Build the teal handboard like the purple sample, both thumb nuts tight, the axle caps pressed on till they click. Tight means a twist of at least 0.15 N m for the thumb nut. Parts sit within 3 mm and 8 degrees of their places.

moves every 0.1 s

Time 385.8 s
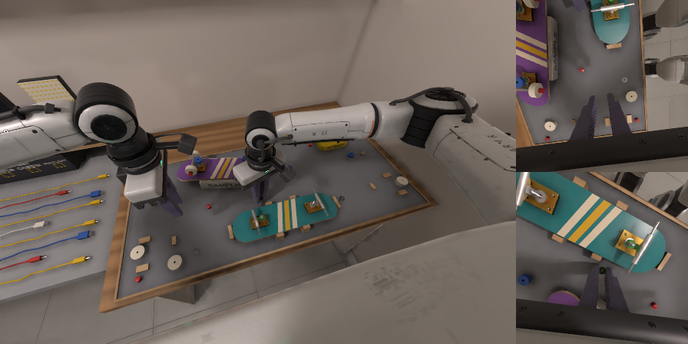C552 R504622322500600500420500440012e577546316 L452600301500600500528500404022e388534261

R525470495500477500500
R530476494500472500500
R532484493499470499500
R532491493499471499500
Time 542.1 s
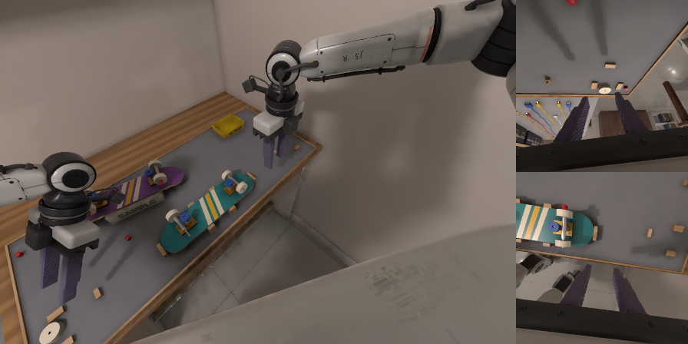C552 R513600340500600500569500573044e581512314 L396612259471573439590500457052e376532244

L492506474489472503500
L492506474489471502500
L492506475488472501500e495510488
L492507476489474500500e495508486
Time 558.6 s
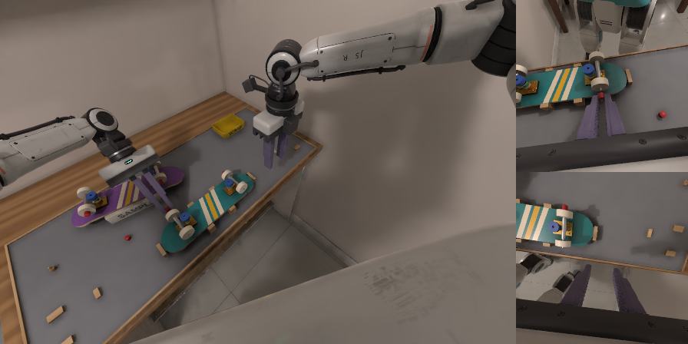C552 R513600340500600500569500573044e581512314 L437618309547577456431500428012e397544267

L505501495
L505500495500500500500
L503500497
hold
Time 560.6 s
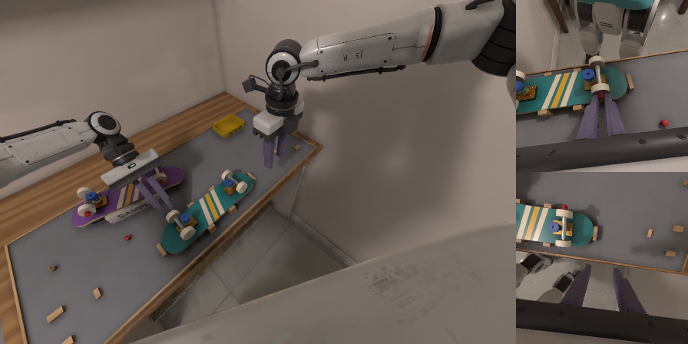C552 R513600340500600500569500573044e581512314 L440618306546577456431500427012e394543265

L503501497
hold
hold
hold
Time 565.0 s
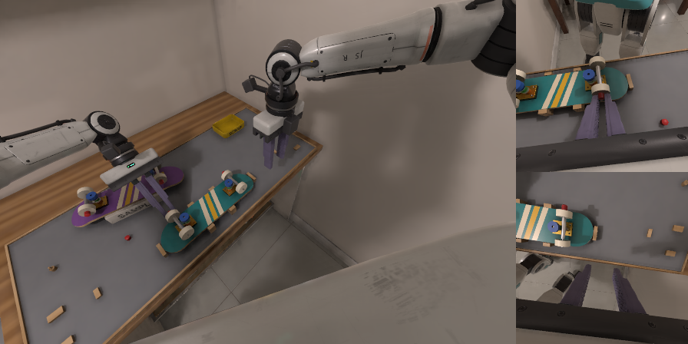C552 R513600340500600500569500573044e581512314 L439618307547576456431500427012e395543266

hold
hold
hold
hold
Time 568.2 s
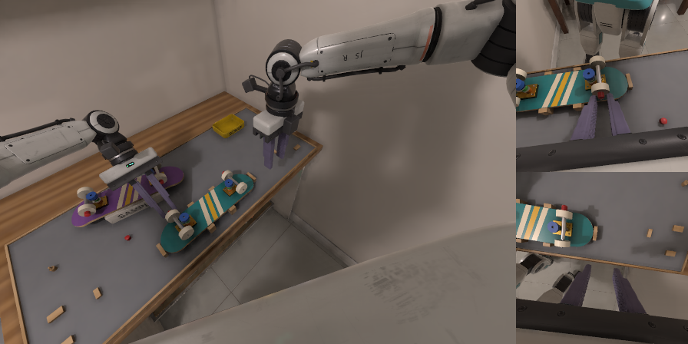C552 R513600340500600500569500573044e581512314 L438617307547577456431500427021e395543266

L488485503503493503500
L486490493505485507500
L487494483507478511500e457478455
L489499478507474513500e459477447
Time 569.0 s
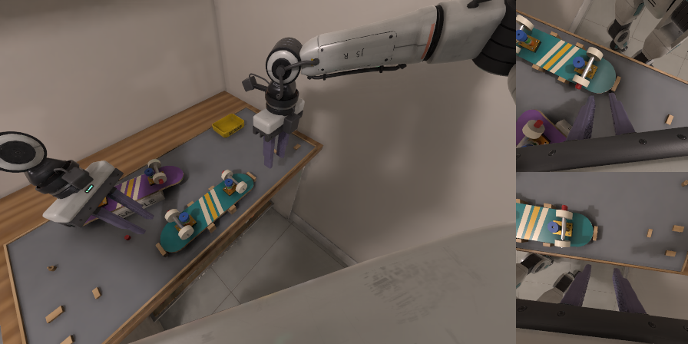C552 R513599340500600500569500573044e581512314 L429612296536593494482500402029e372529233

L492501475499473515500
L491502475498472515500
L490502475496472515500e500492498
L490502475494473514500e501492504
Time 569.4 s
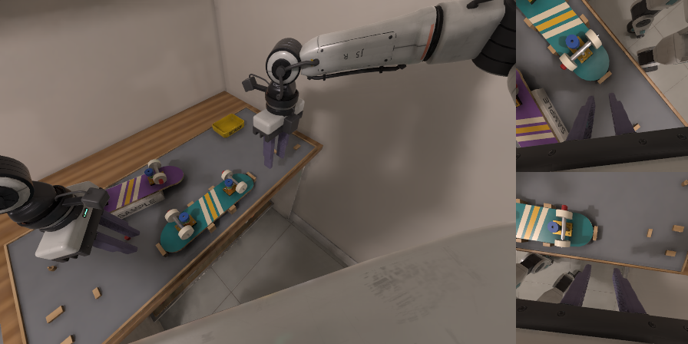C552 R513600340500600500569500573044e581512314 L425613283510599504529501404029e370526226

L491502475493473513500e504495511
L490502476492472513500e505495515
L490501476490472513500e506496519
L490502475489473512500e506499518
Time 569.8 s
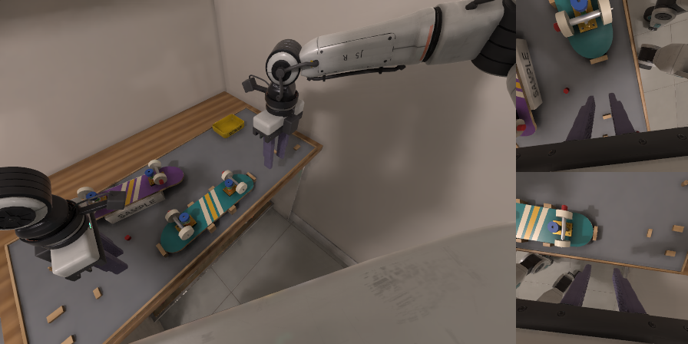C552 R513600340500600500569500573044e581512314 L420614272491599492566500425029e371524232

L491502476488473510500e506500516
L491502475487473509500
L490501475486473508500
L490501476486473506500
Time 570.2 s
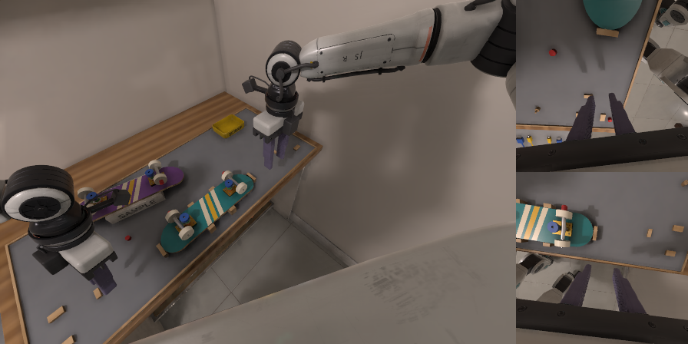C552 R513600340500600500569500573044e581512314 L416615262485594468591500458029e373525237

L491502475485473504500
L490502475485473503500
L490501476485473502500
L491501476484473500500e495506486
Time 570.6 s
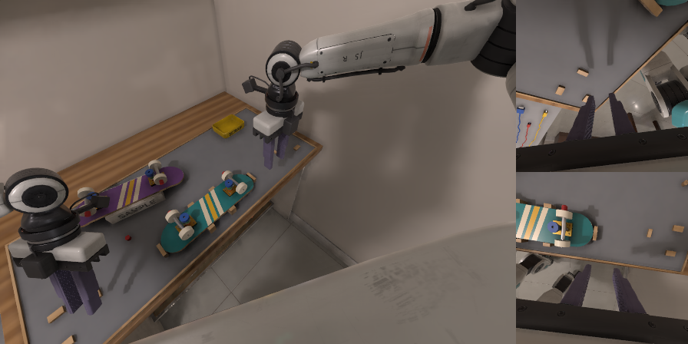C552 R513600340500600500569500573044e581512314 L412616251500583444600500499029e371528233

L491502476484473498500e494507482
L490502476485473497500e494509478
L490502475486473496500e494509476
L490501475487473494500e494506474
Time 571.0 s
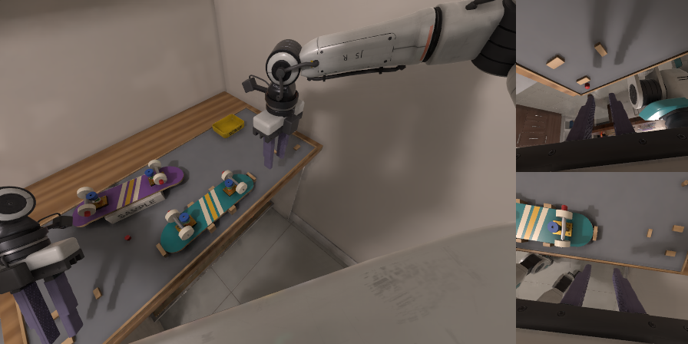C552 R513600340500600500569500573044e581512314 L408616240530567433591500541029e369531224

L491501476487474493500e496507473
L492502479489476492500e497510475
L494507484492483494500e499511484
L496512491496491497500e500511496
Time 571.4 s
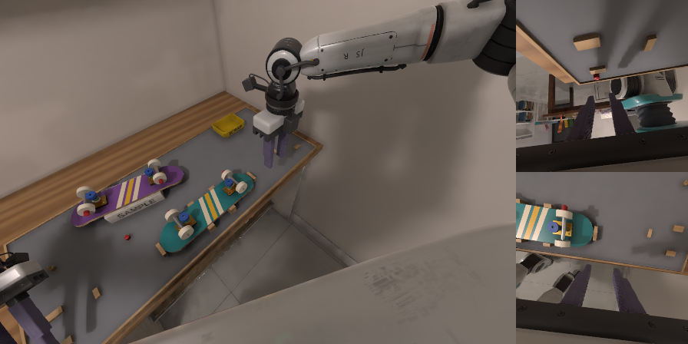C552 R513599340500600500569500573044e581512314 L404616231558553438573500569029e368535213

L498510497498496499500e501506500
hold
hold
hold
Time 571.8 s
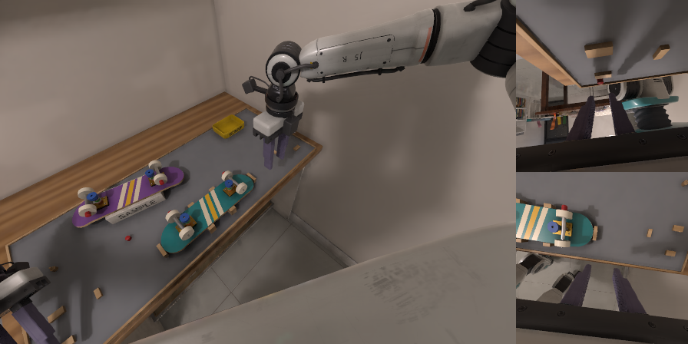C552 R513600340500600500569500573044e581513314 L404621230563550440569500573029e368538214

hold
hold
L501500500
hold
hold
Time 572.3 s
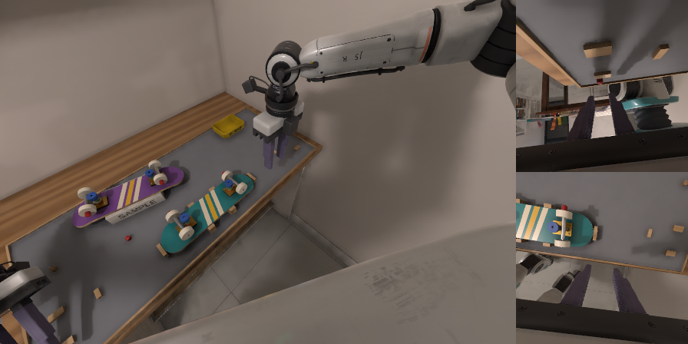C552 R513600340500600500569500573044e581512314 L404621230563550440569500573029e368538214

L501511500
L502521500
L501519500
L500512500
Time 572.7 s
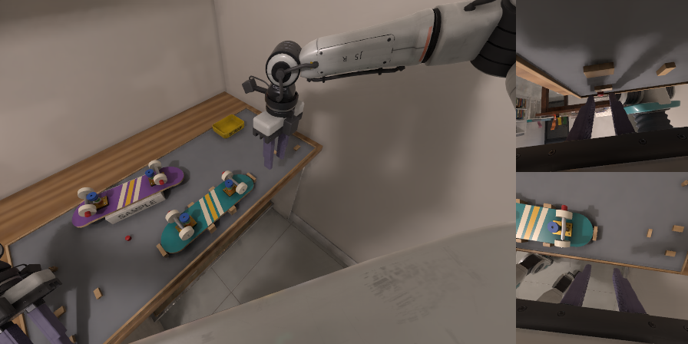C552 R513600340500600500569500573044e581512314 L404627230563550440569500572029e369541217

L500506500
hold
hold
L500500500500500500471
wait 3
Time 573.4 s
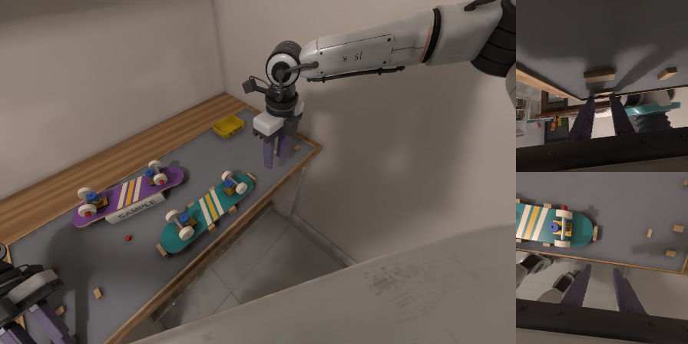C552 R513600340500600500569500573044e581512314 L404628230563550440569500573029e369541218

hold
hold
hold
hold
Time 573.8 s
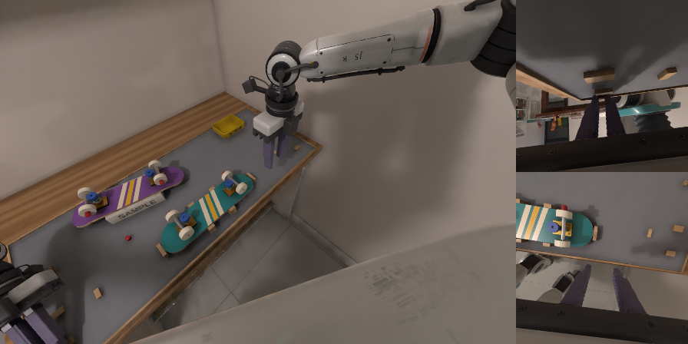C552 R513600340500600500569500573044e581512314 L404628230563550440569500572012e369541218

hold
hold
L499493500
L501486502502500501500
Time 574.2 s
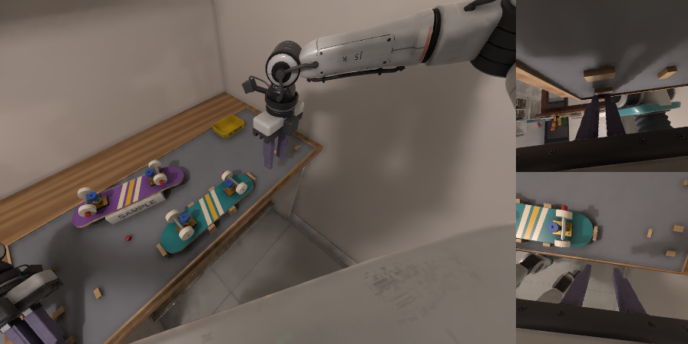C552 R513600340500600500569500573044e581512314 L404627230563550440569500572012e369541217

L511484511507500506500
L523484522512500512500
L531488531516500517500
L535493535519500520500
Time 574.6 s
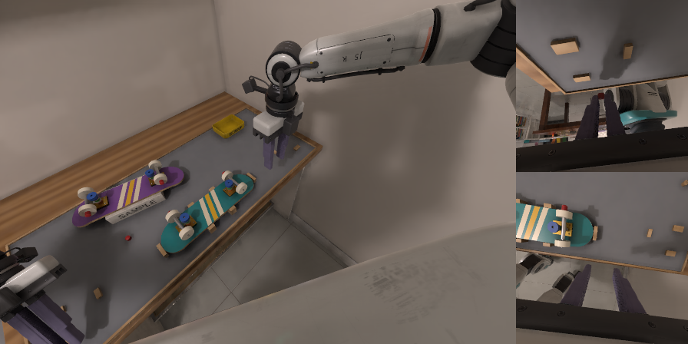C552 R513600340500600500569500573044e581512314 L413621239552569450569500572012e367535209

L537495537520500521500
L537495537521500521500e500490517
L537496537521500521500e503489532
L538496537521499520500e508488550
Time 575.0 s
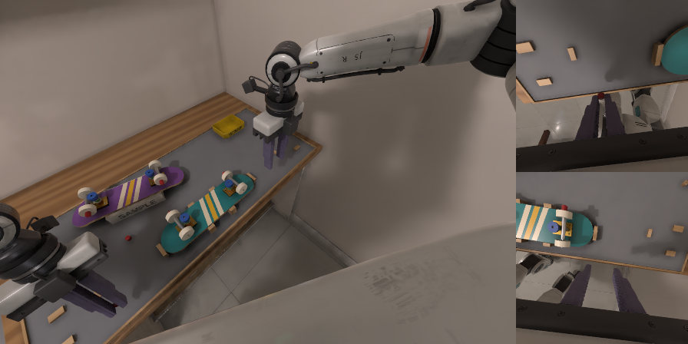C552 R513600340500600500569500573044e581512314 L429619255523594476570501572012e368530217

L538495537521499520500
L537495536521500520500
L535496535520500520500e543499585
L533496534519499519500e556506581
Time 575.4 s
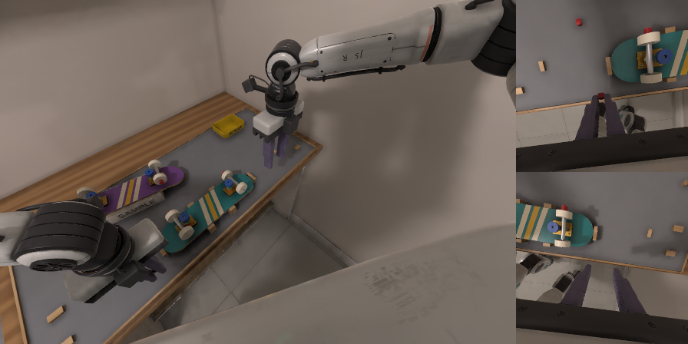C552 R513600340500600500569500573044e581512314 L445616271492599506570501572012e381527251

L533496533519499518500e570504574
L534496533519500518500
L528500526515500514500
L517508515509500508500
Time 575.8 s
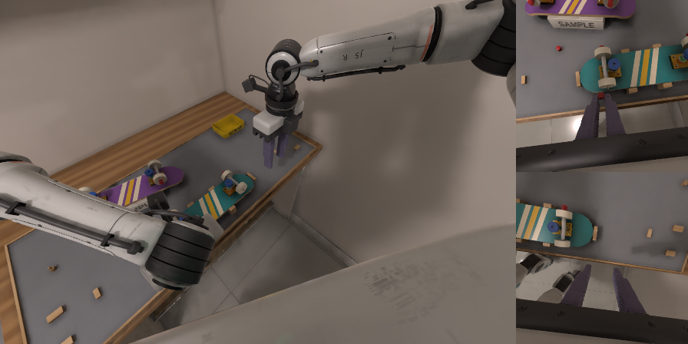C552 R513600340500600500569500573044e581512314 L459615285467589531569500573012e412530278

L506510506504501504500
hold
hold
L500500500
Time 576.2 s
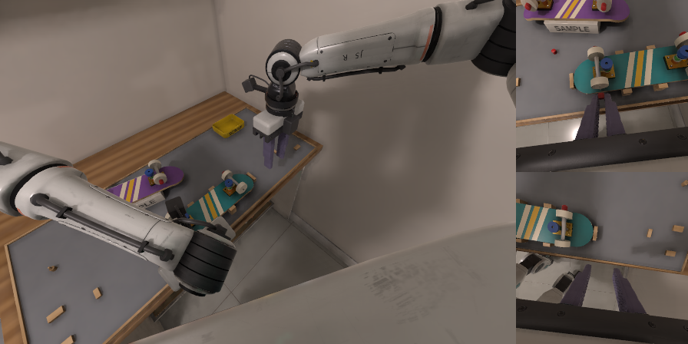C552 R513600340500600500569500573044e581512314 L461618286464586535569500572012e417532280

L498500502
L496501504
L495501505
L495500505
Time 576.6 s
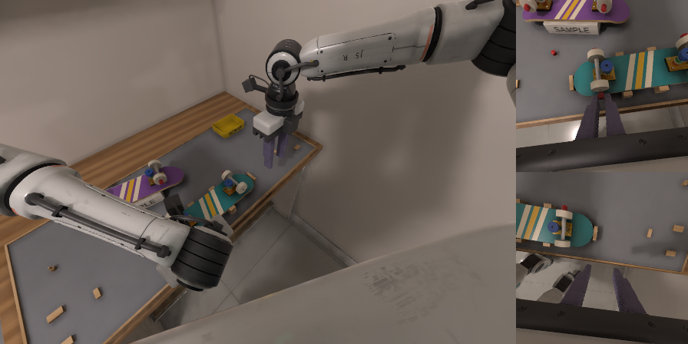C552 R513600340500600500569500573044e581512314 L459618288464587534569500572012e415532280

L497500504
hold
L499500500
hold
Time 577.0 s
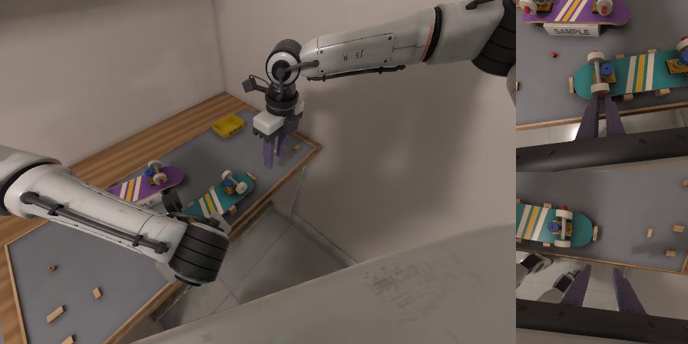C552 R513600340500600500569500573044e581512314 L458618289464587535569500572012e414531279

L500500500
hold
hold
hold
